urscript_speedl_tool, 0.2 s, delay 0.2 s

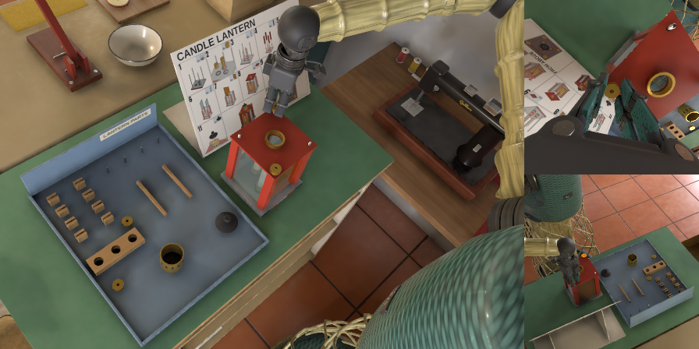R 175 829 707, 0 100 0, -33 0 -95, 23. Base. Camera 1056, 14 85 51, 99 -17 0

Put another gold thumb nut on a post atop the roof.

speedl(in_tool([0.002, 0.001, 0.015, 0.00, 0.00, 0.00]), a=5)
rq_move(223)
set_base([0.000, 0.000, 0.00])
